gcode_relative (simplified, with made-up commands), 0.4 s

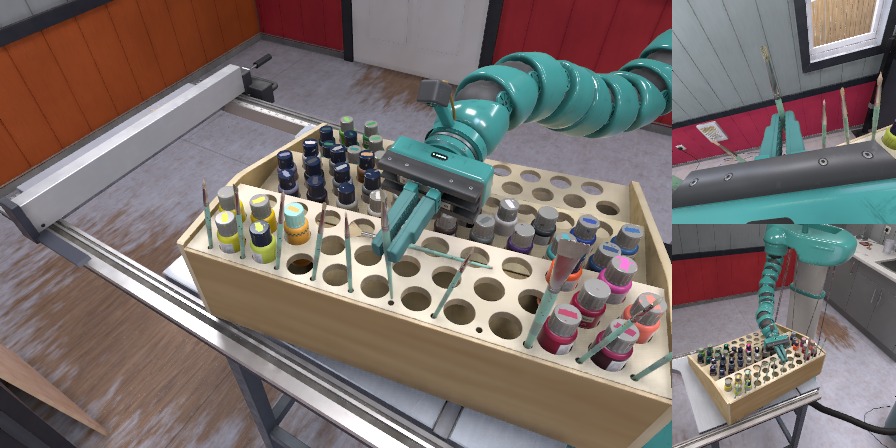R 802 315 266, 54 82 -20, 83 -55 0, 7. Camera 827 628 609, 6 -71 -70, -100 -3 -6

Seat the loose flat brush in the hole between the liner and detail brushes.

G91 G1 X0.2 Y0.9 Z-1.8 A0.0 B0.0 C0.0 S0.0
